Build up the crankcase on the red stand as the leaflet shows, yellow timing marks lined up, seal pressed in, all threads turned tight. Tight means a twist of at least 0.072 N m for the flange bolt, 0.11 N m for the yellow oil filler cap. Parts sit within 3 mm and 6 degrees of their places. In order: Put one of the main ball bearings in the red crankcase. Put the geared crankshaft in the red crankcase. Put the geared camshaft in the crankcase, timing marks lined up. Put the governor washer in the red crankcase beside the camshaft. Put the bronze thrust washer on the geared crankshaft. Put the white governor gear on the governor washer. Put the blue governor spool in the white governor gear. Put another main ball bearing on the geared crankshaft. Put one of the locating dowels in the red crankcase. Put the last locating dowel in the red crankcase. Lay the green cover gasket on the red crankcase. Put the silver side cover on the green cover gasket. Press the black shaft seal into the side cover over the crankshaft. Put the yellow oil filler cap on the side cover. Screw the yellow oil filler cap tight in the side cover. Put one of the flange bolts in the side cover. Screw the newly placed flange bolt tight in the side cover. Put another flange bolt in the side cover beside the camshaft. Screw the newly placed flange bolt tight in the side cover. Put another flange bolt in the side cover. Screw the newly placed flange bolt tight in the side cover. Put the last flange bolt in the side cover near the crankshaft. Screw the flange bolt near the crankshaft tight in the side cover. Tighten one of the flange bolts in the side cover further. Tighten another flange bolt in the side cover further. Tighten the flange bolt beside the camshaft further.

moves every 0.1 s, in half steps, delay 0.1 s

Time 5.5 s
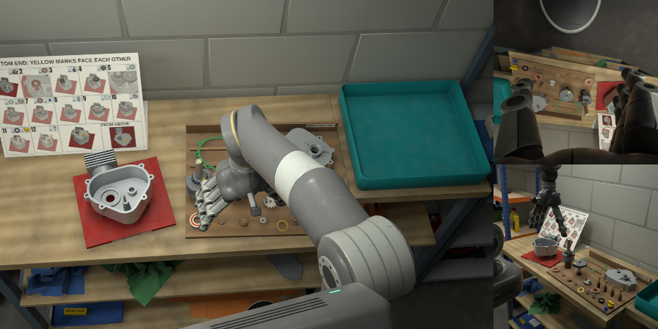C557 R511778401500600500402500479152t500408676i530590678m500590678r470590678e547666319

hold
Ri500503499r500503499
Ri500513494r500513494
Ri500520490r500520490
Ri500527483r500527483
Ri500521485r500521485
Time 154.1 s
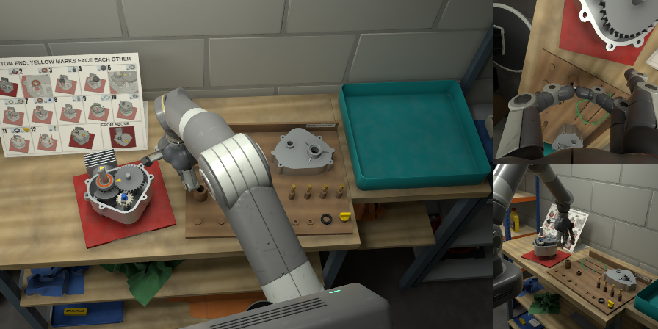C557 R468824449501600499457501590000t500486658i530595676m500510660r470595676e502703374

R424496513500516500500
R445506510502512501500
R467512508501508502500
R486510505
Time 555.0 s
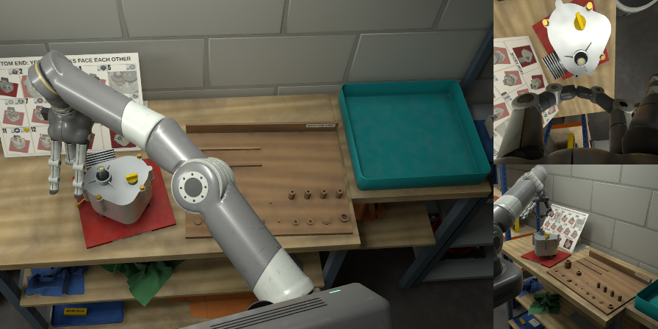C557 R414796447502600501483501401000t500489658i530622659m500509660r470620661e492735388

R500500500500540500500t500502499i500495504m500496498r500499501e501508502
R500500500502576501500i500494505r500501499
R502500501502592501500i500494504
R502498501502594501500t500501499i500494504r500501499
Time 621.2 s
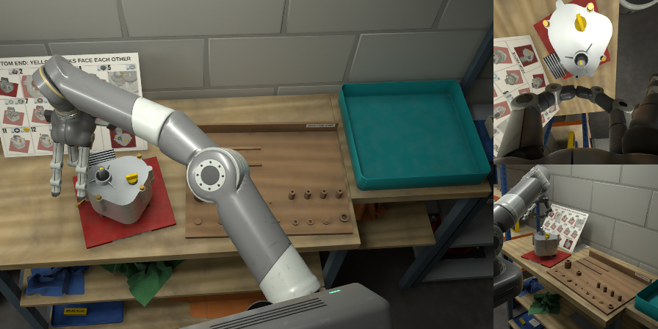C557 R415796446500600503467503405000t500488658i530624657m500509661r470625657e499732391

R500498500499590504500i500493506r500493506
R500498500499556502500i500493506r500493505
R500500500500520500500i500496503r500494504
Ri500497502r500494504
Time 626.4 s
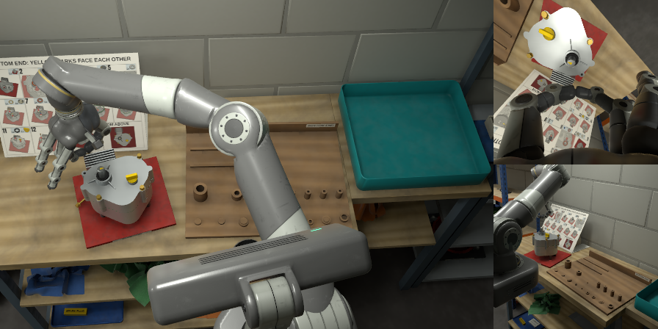C557 R415796447500600504424502435000t500488657i530611667m500508660r470611668e509722411

hold
R500500500
hold
R500500500
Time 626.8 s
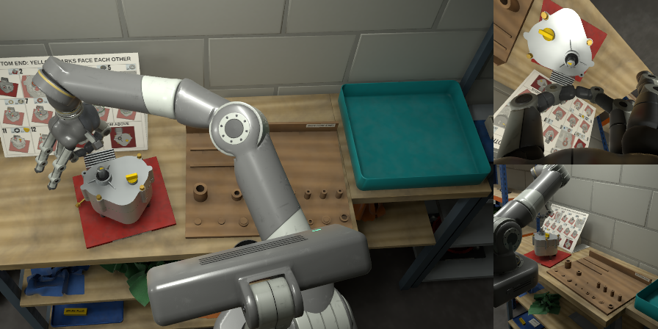C557 R415796446500600504424502435000t500488657i530611667m500508660r470611668e509722411

hold
hold
R492502498501514502500t500500499m500499499
R485502494503528505500t500496500i500505497m500504500r500505496
R478504490507542506500t500491501i500511492m500510500r500511491
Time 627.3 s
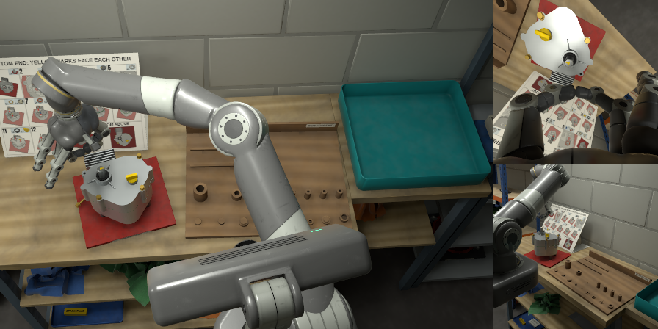C557 R414797446498600505418501443000t500487657i530613666m500509660r470612667e508722411

R472504488508552508500t500489501i500512490m500512501r500513490
R468506487508556508500i500508493r500509493e485504494
R468506489511558507500t500496500e475506491
R466506489511560505500m500501500r500501499
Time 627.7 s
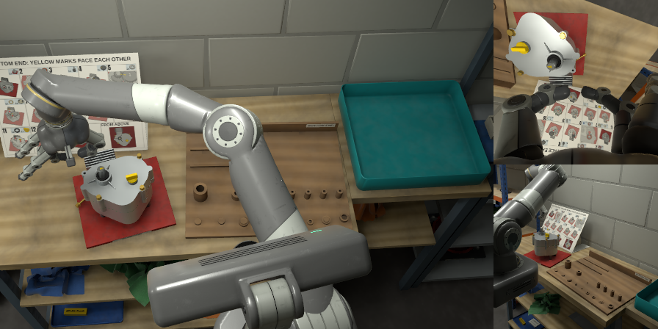C557 R407798443497599513401499483020t500477658i530624657m500520661r470624658e504722409

R464506486511560505500
R465506484514558504500t500501500
R466506487514558502500t500501500
R466506489512558501500
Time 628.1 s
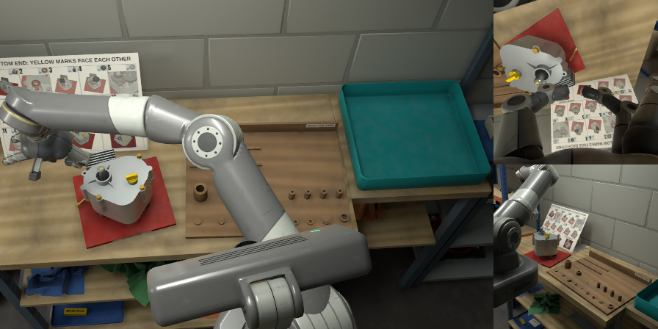C557 R399799441503597522404496529020t500478658i530624657m500521661r470624657e493723402

R464508488513558499500e430532460
R466516489513558497500
R470530490514556495500
R481554493512542495500
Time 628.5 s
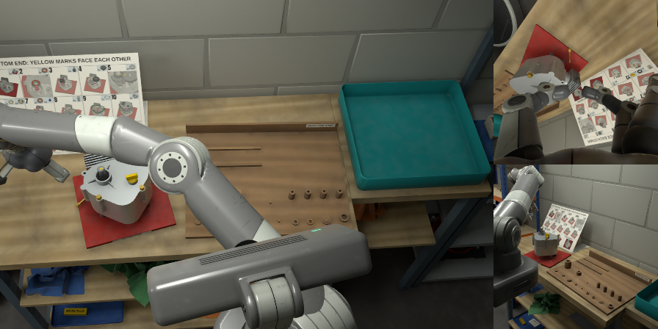C557 R392803439516595527427493567020t500478658i530624657m500521661r470625657e476732392

R493578496509524496500
R505590504507510496500
R511588505505502497500
R512586503502500499500e507534519
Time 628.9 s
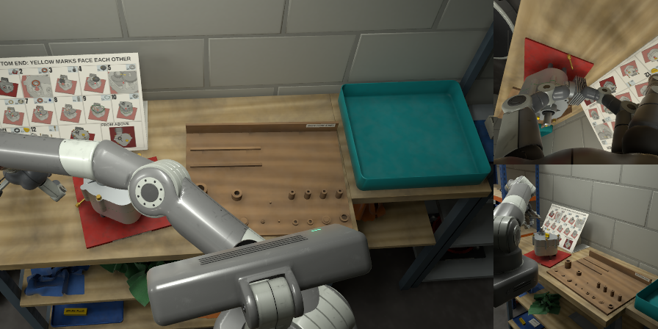C557 R392822438522593530435491575020t500478658i530624657m500521661r470625657e471743390

R514586504502498499500e506542522
R512582503502498499500
R510572503504500499500
R508560500504500499500
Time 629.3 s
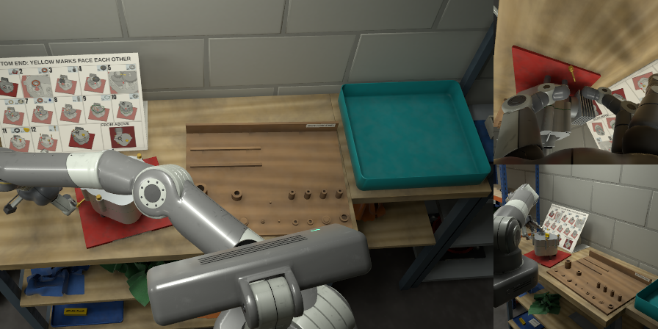C557 R395840439523592532435490575020t500478658i530624657m500521661r470625657e471751393

R508548502
R507540504502500499500
R508534502
R502518499
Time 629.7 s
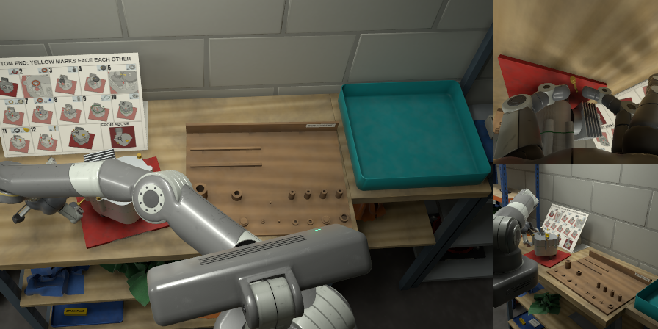C557 R396849440525591534435490575020t500478658i530624657m500521661r470625657e471756393

R502506501
hold
hold
R500498500
hold
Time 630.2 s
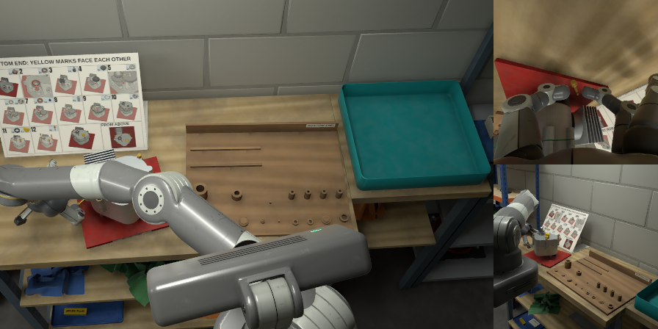C557 R397850440524591534434490575020t500478658i530624657m500521661r470625657e471757393

hold
hold
R502506499503494497500
R506512500505488495500
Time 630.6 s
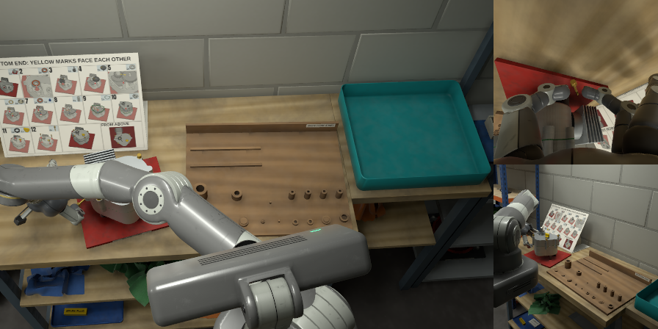C557 R397850440525590535433490574020t500478658i530624657m500521661r470625657e471757393

R506514500506486493500
R506512502506488493500
R506514502503492497500
R505514505
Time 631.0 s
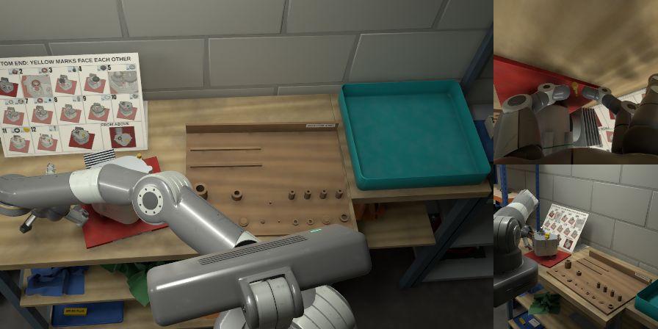C557 R398853440525588541426490567020t500478658i530624657m500521661r470625657e471757393

R506512508
R503510505
R501506502
hold
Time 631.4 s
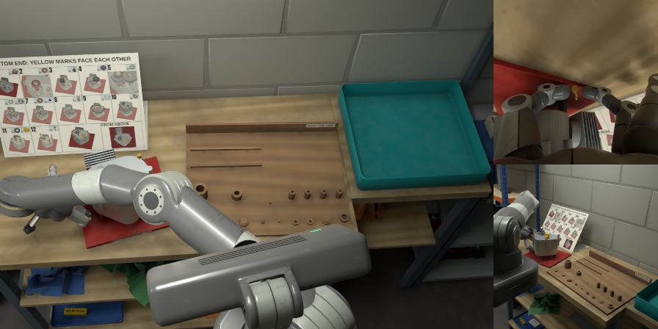C557 R399856441525588540426490567020t500478658i530624657m500521661r470625657e471758393

hold
Rt500504500m500495499
Rm500494499
Rt500504500
Rt500504500m500495500
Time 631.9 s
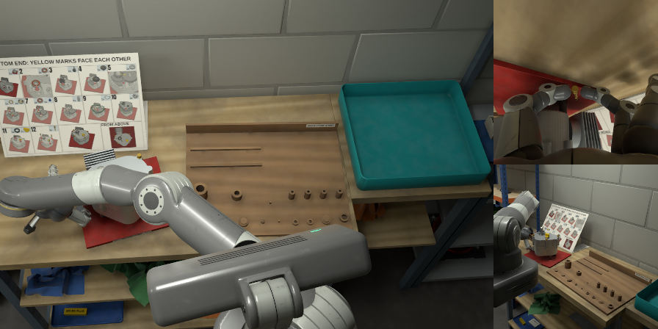C557 R399856441525588541426490567012t500481658i530624657m500516660r470625657e471758394

Rm500496500
Rt500503500m500495500
Rt500504500m500501500
Rt500500499i500499501m500498499r500499501
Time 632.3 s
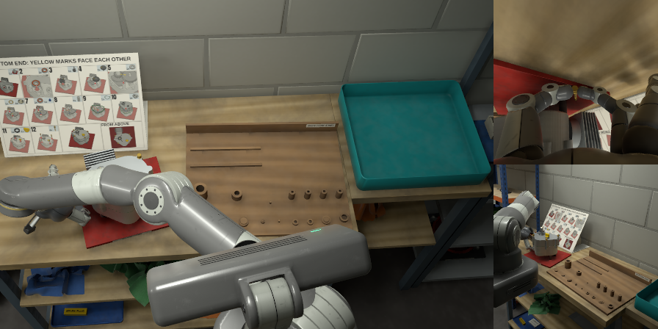C557 R399856441525588541426490567006t500484658i530624657m500512660r470625657e471758394

Rt500503498i500493506m500494497r500493506
hold
Ri500492506r500492506
Ri500492506m500495498r500492506
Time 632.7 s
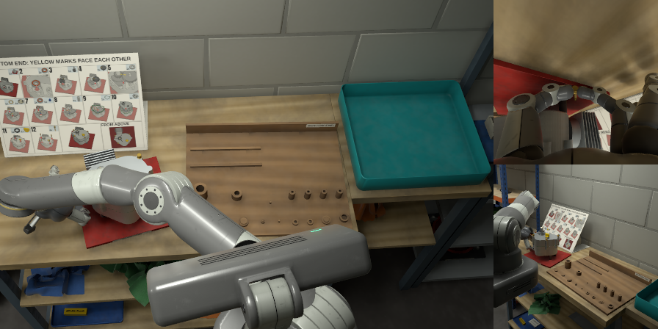C557 R399856441525588541426490567005t500484658i530619662m500512660r470619662e471758394

Ri500492506r500492506
Ri500492505r500492505
Ri500492505r500492505
Ri500493504r500493504
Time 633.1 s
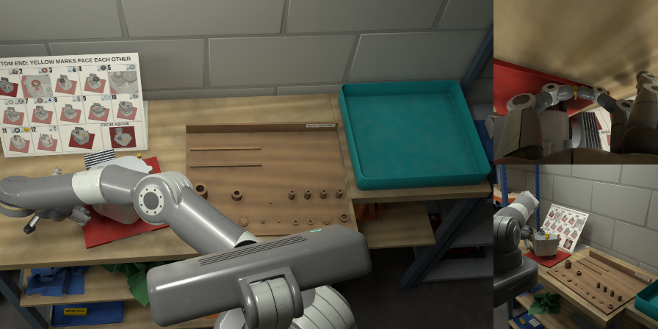C557 R399856441525588541426490567005t500484658i530608669m500512660r470608669e471758394

Ri500493504r500493504
hold
hold
hold
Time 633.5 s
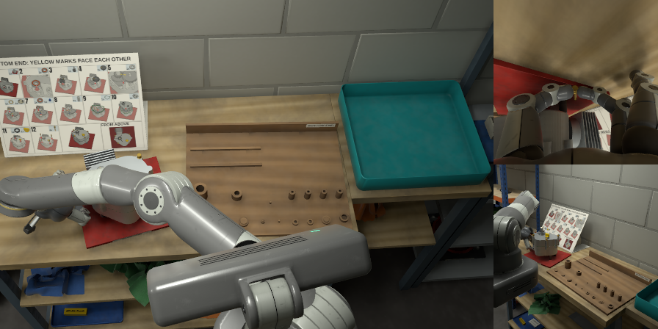C557 R399856441525588541426490567005t500484658i530601673m500512660r470601673e471758394

R500496500
R500492500
R500488500
R501486498m500495498
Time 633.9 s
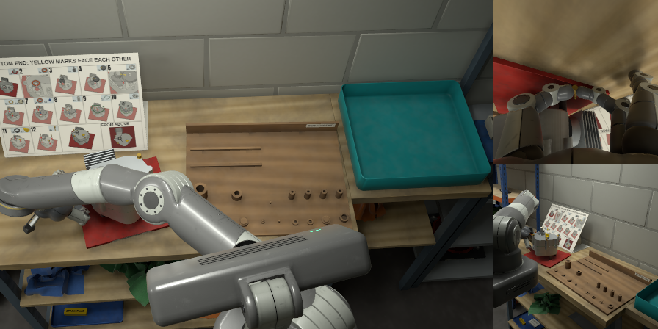C557 R399854441525588541426490567004t500484658i530601674m500511660r470601673e471757394

R499484496
R497482495e500492500
R495478495e502492501
R495480495501500498500e499494496
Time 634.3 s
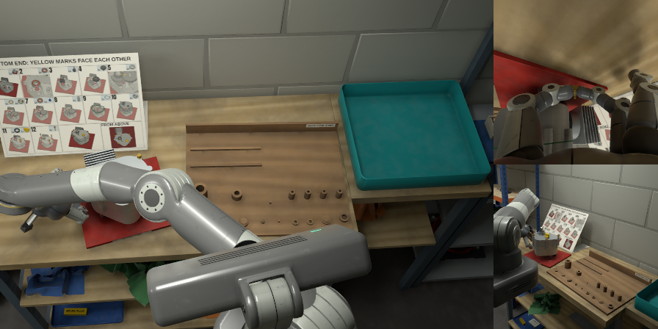C557 R398850440525588540426490567004t500484658i530601674m500511660r470601673e472755394

R499488498
hold
hold
hold
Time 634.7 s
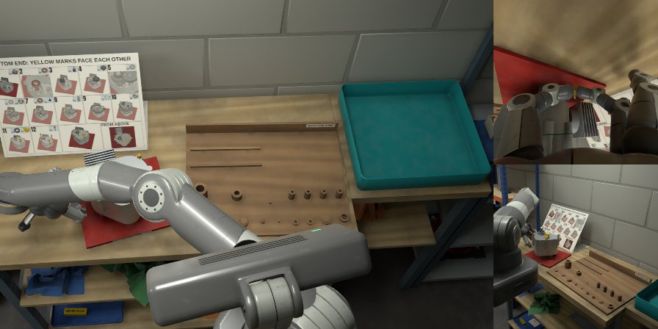C557 R398849440525588541426490567004t500484658i530601674m500511660r470601673e471754393

hold
Ri500501499m500496498r500501500
Rt500502499i500503498r500503498
Ri500506497m500497498r500505497
Rt500501499i500507496r500507496
Ri500507496r500508495
Ri500507496m500498499r500507496
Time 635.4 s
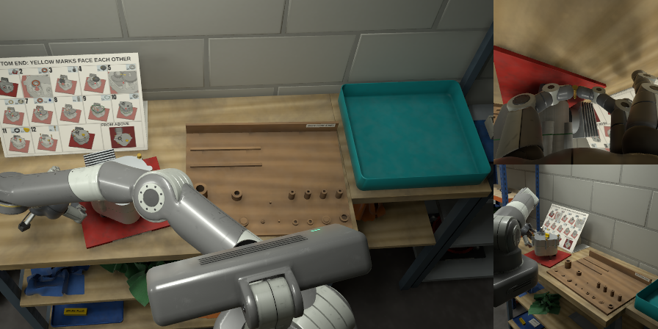C557 R398849440525588541426490567004t500484658i530607670m500511660r470607670e471754393

Ri500506496r500506496
Ri500504497r500504497
Ri500503497r500503498
Ri500503498r500503498
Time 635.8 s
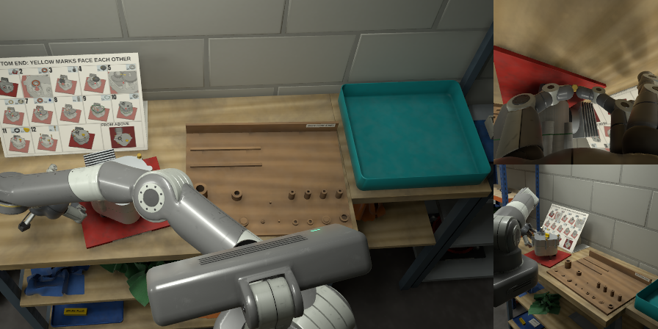C557 R398849440525588541426490567004t500484658i530614666m500511660r470614665e471754393

hold
Ri500502499r500501499
R500498500
R500494500
R500490500r500501499
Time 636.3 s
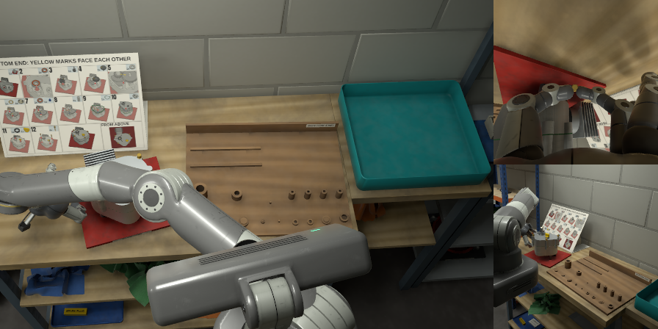C557 R398849440525588541426490567004t500484658i530617663m500511660r470617664e471754393

R500488500
R502490501
R502490501
R500488500i500500499
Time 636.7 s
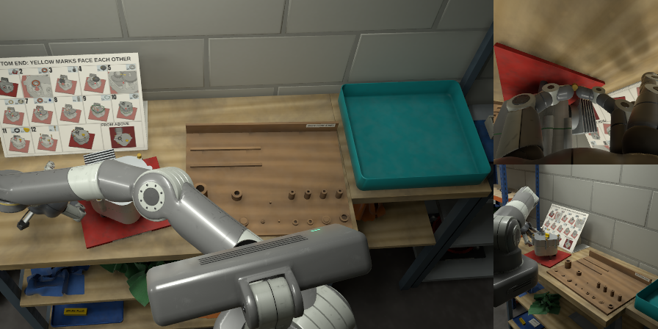C557 R398846440525588541426490567003t500484658i530617663m500511660r470617663e472752393

R500488500
R500490500t500501500i500501499
hold
R500496500t500505501i500507494m500497501r500507494
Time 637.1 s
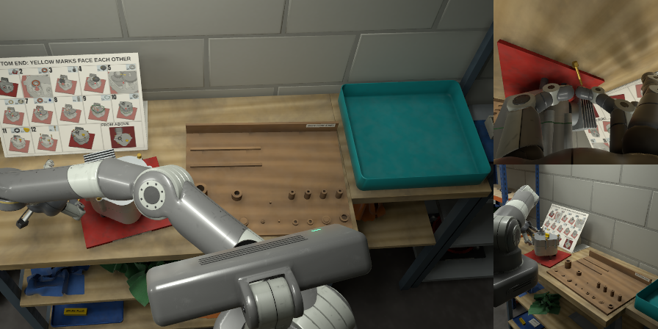C557 R398844440525588541426490567001t500485657i530618662m500509659r470617663e472751393

R500498500
Rt500505500
Rt500501499i500501499m500498499r500501499
Rt500502498i500498502m500495497r500496503
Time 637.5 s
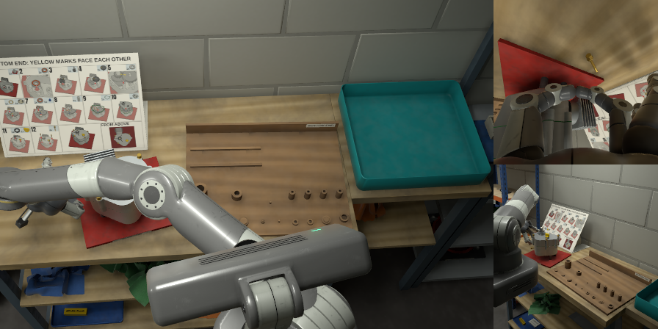C557 R398844440525588541426490567000t500489659i530624657m500509661r470624657e472751393

Ri500497503r500495505
Ri500496504m500496498r500495504
Ri500494505r500493506
R498500499500498500500r500495504
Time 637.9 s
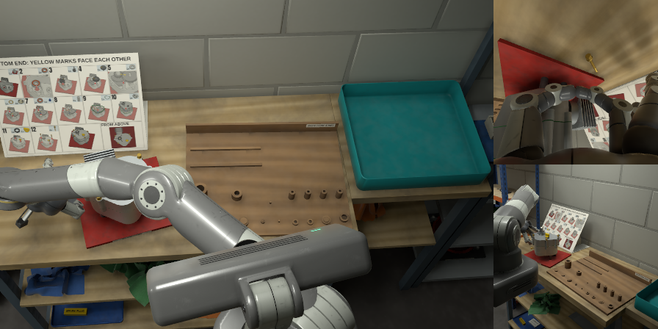C557 R398844440525588541426490567000t500488658i530620660m500508660r470618662e472751393

R492506498498486499500t500498499i500499501m500501499r500501500
R487514494496474499500t500492500i500505496m500508500r500506495
R483516493496468501500t500489501i500507494m500512500r500509493
R481516495496466501500t500491500i500506495m500511500
